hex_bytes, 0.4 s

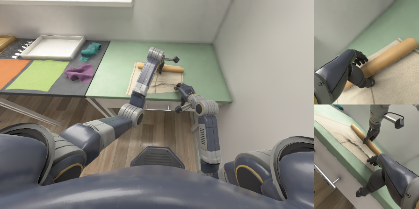R 134 536 361, -10 94 32, -27 -34 90, 96, tips 15 -12 123, 21 105 125, 4 106 126, -13 106 122, -28 103 103. L 28 508 583, 2 99 14, -14 14 -98, 64, tips 15 -7 124, 21 -86 126, 4 -85 125, -13 -86 122, -28 -88 109. Base. Head 3 60. Camera 1334, 0 87 49, 100 0 0

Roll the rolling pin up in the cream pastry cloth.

8008008008008008000008008008008008008008008008008008008008008008008008008008008008007AD8017C3800800813801800812801800804801802828801800800800800800
